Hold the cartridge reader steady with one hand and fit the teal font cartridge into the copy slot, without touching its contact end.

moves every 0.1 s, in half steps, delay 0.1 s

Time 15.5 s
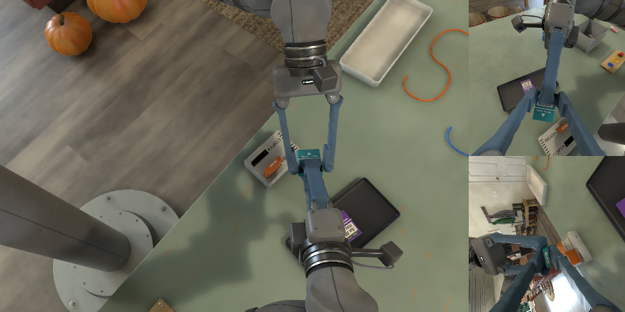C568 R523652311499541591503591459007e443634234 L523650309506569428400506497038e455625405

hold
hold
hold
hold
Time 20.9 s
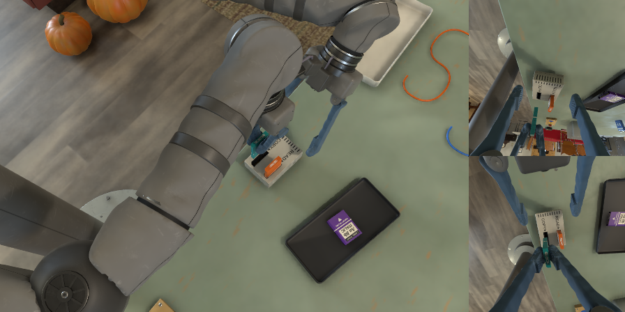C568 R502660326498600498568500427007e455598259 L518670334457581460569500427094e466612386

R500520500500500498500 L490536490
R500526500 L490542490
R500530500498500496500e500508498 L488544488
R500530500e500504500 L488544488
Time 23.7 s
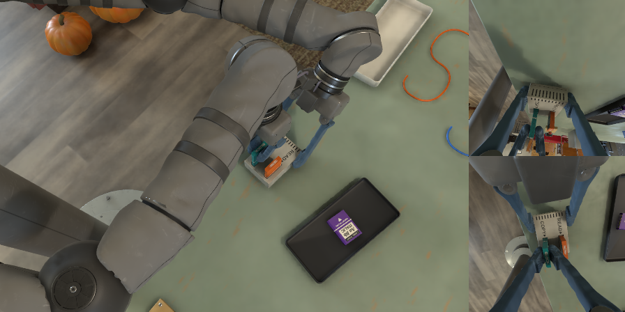C568 R503671326499600497568498427007e454602260 L514682331457581460569500427069e464619385

R500516500
R500514500
R500516500
R500514500
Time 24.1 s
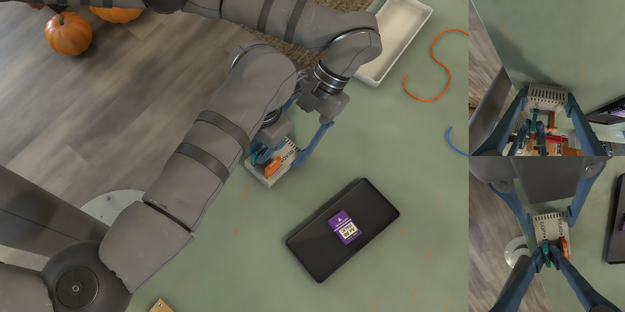C568 R503673326499600497568498427007e454604260 L514682331457581460569500427069e464619385

R500518500
R500520500
R500524500
R500526500
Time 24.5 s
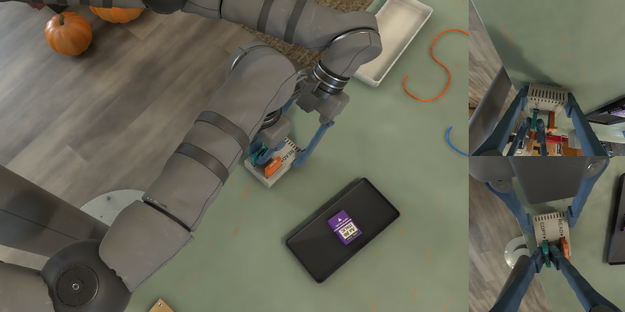C568 R503674326499600497568498427007e454604261 L514682331457581460569500427069e464619385

R500526500
R500524498
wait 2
R500514498
R500508500
R500500500
R500496500
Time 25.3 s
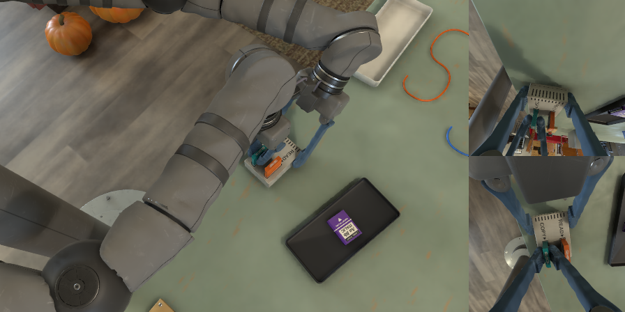C568 R503675326499600497568498427007e454605261 L514682331457581460569500427069e464619385

R500494500
hold
hold
R500496500
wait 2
R500500500
R500502500500500500511
hold
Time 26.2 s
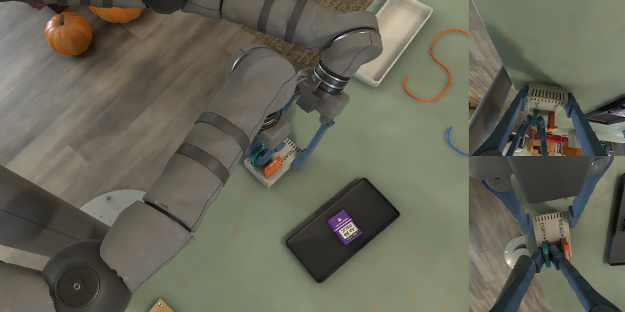C568 R503675326499600497568498427007e454605260 L514682331457581460569500427069e464619385

hold
hold
hold
hold
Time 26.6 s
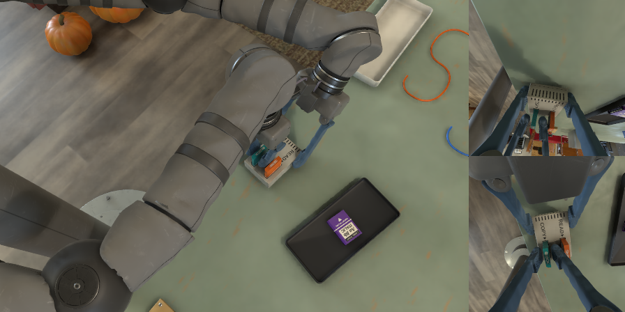C568 R503675326499600497568498427018e454605261 L514682331457581460569500427069e464619385

R500498500 L500500500500500500525
R500490500
R500478500
R500460500
R500446500502500498504 L500498502
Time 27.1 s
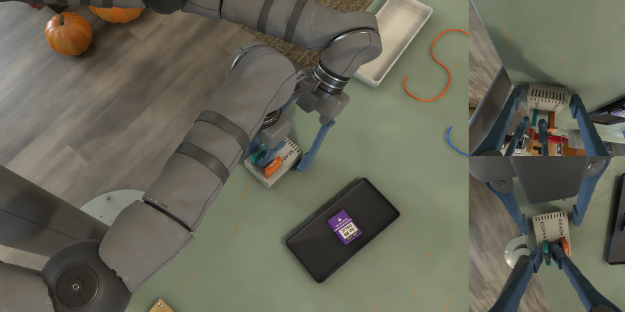C568 R503673326499600497568498427018e454604260 L514682331457581460569500427094e464619385

R494432498504500492500 L504488504
R488424494508500486512 L508478508
R482416488514500480500e508482416 L514462512
R476414482518500476515e507490402 L518450516
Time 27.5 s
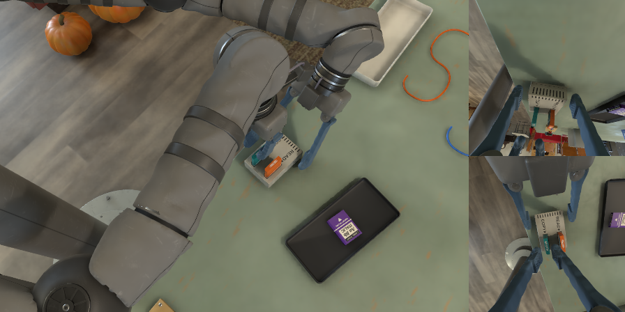C568 R502663325504600500568497427026e455599256 L515680332457581460569500427094e464619385

R476422482518500476500e502494408 L524436522
R478434484514500478500e498494426 L530426526
R486458490510500486500 L538416532
R492478496 L542410534
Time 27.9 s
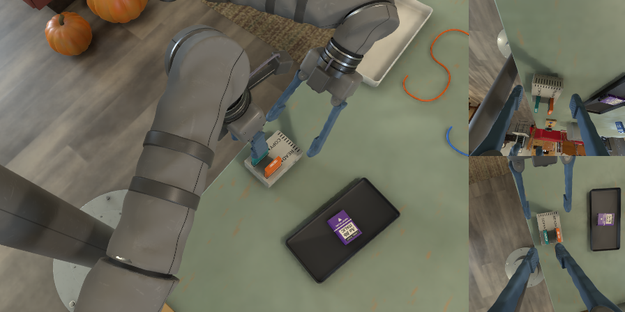C568 R498650323518598509568494427034e456598241 L519670335457581460569500427094e467612385

R498492498502500498500 L540414532
L532428528
L522452518
L512474510
